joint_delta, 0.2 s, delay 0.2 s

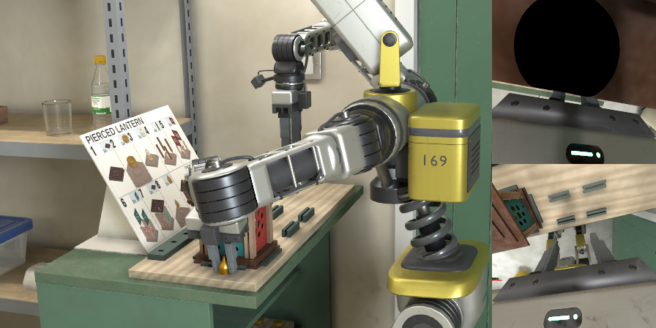R joints 127 39 -99 126 -58 86 81, 295 -109 1074, 0 -1 -100, 5 -100 1, 59. L joints 77 71 -90 131 86 -69 -28, 322 198 884, 2 -27 -96, -100 -4 0, 24. Torso joints 394. Base. Camera -365 1546 1440, 41 -88 -23, -91 -42 -4

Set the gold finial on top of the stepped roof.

L517513517506529479491476 B500500500
